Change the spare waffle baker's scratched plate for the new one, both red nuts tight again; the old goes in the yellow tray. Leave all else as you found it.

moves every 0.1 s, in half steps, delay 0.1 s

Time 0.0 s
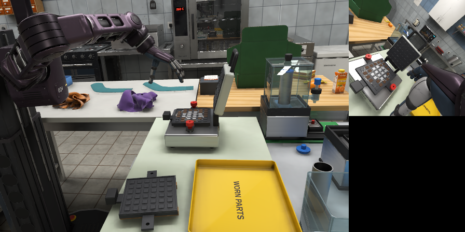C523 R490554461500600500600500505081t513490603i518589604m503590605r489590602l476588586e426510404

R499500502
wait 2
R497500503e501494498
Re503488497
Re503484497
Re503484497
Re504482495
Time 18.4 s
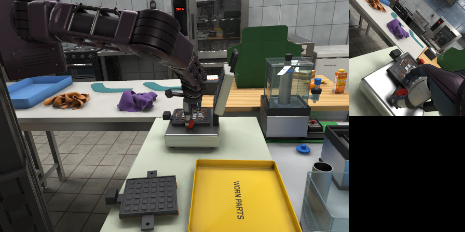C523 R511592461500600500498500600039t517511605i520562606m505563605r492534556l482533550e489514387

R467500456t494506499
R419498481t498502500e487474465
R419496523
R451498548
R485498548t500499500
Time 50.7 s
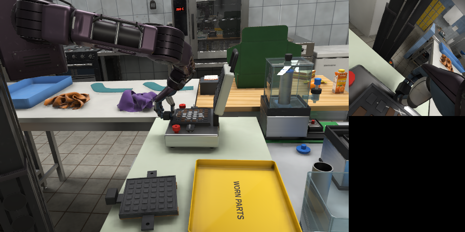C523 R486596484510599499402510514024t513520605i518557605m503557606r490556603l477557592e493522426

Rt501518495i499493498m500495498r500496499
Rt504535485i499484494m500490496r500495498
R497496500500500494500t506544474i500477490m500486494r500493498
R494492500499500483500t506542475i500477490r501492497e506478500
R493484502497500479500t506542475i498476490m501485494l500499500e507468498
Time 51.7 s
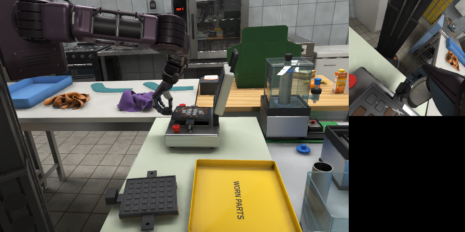C523 R486589485523597497404523513021t512522605i516555604m503556605r489555602l476552592e495514426

hold
hold
hold
Rt504543474r500496499
Rt502543474r500497499
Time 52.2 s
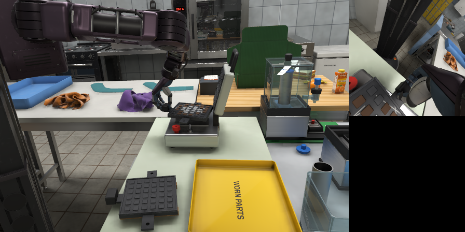C523 R486587484523597497404523513020t516523604i515556605m503555605r490552602l476552592e495513425

hold
hold
R497494500
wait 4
R496494502500490494500
R490492502501480493500
R468484504504472493500
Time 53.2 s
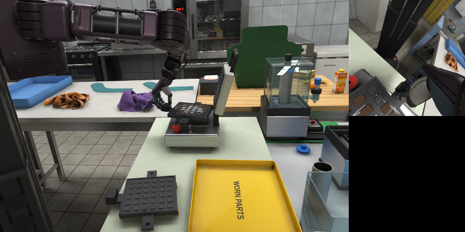C523 R485586485524597499403524506020t516523604i515556605m503555605r489552601l476552592e495513426

R445476500504474493500
R430468471
R434466433e507468446
R448468398498502496500e506464410
R464472377500506497500e497470390
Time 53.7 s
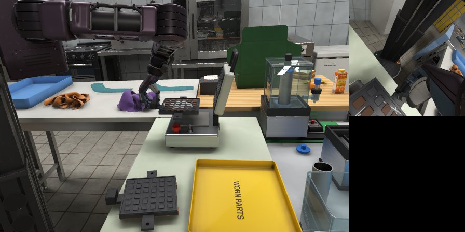C523 R473581475526596503404526498020t515523604i515556605m503555605r489552602l476552592e496508417

R473474369500506497500e487474370
R482476368500506497500
R493482370498506496500
R513490371498506496500
R539502378497506497500
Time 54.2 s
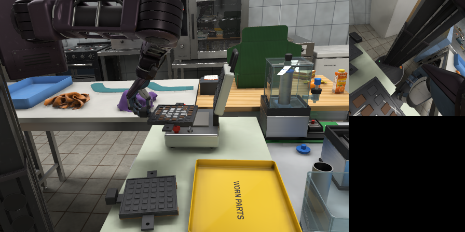C523 R471577441526596503404526503020t516523604i515556605m503555605r489552601l476552592e489504385

R561512386497506497500
R579520396
R588524404498504496500
R592526408
R594526406497504495500
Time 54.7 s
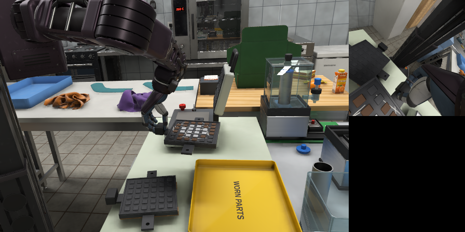C523 R488582420525597502403525506020t516523604i515556605m503555605r489552601l476552592e477505366

R595524408497504495500e487498484
R594524406
R595524408498504496500
R595526408
R590532411498504496500
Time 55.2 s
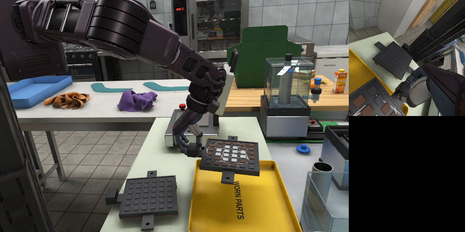C523 R510589398525597501403525508020t516523604i515556605m503555605r489552601l476552592e477506366

R582540420
R557548443498502493500
R532548469
R508532488
hold
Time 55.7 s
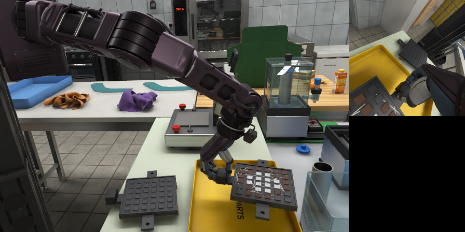C523 R523600386525597501404525509020t516523604i515556605m503555605r489552601l476552592e482513374

hold
hold
hold
hold
R499496502498500493500
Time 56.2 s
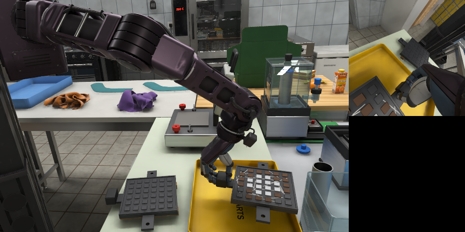C523 R523600386526597501404526509020t516523604i515556605m503555605r489552601l477552592e482513374

R492496501498494493500
R479496500497484492500e495484485
R469506500497478495500e493492484
R467524498498478493500e495500490
R473542498500484494500e500516500
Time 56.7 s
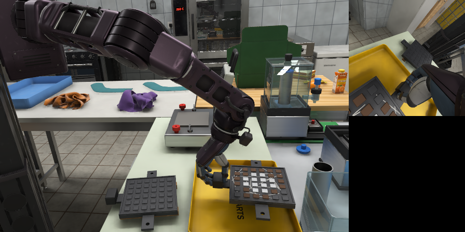C523 R519603386528596502404528498020t516523604i515556605m503555605r489552601l476552592e481512372

R486550498500490494500e507524514
R494544500498496499500
R500528500499500502500
R500512500499500502500
hold
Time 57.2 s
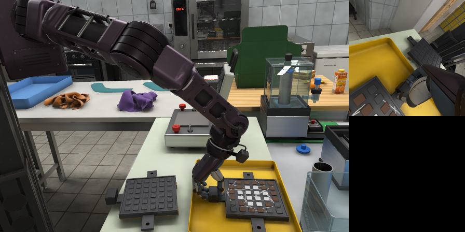C523 R517612386526597503404526494020t516523604i515556605m503555605r489552601l477552592e482517376

hold
hold
R497504500500500500500t501535483i502481493m501490496
Rt500513497i500493499m500497499r500499500
R499504502498498499500t500499500i500501500m500501500r500501500l500501500
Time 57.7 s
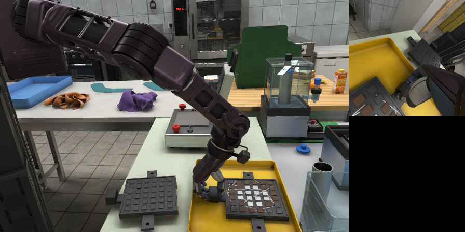C523 R517612385524597504403525494021t516522605i515556605m503555604r489551601l476552592e483518377

Rt500497500i499503500m500504500r500504500l500504500
R499502502500498497500t500496499i499506500m500506500r500506500l500506500
R497500500t498494499i501509500m500509500r500509501l500510500
R494486500t497496500i501510501m500510501l500509500
R492468501500500500500t497499500i502511501m500510501
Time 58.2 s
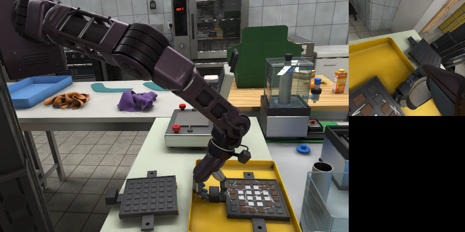C523 R517611385525597504404525493034t515515604i515563605m503561604r489560602l476561592e483517377

R482440500502502501500i503505501m500507501r500502500
R466424500502502504500t499502500i502496500m500499500
R431434501500502506500i501493500m500496500
R397458504499502507500m500495500
R374474502498502509500
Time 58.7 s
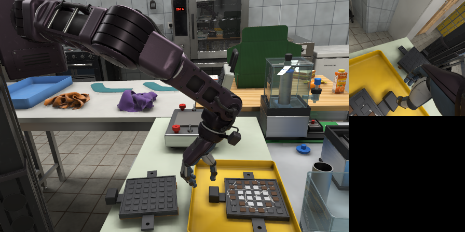C523 R503598385522598503403522494033t513517604i517562605m503563605r489562602l476564592e474509364

R368480503498504509500
R367480502499504510500
R365482503498504511500
R368482503498502511500
R368484503499502510500
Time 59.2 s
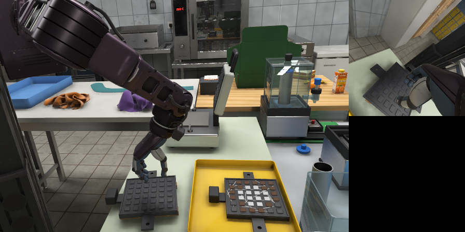C523 R475594386516599501401516496032t513517604i517562605m503562605r489562602l476564592e458505351

R374494502499502510500
R384506503498502509500
R421524503
R461534503
R487530502500500503500
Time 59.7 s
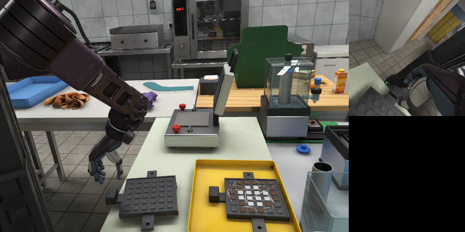C523 R452597386511599500401511497032t513517604i517562605m503562605r489562602l476564592e452504347

R499518502
hold
hold
hold
hold
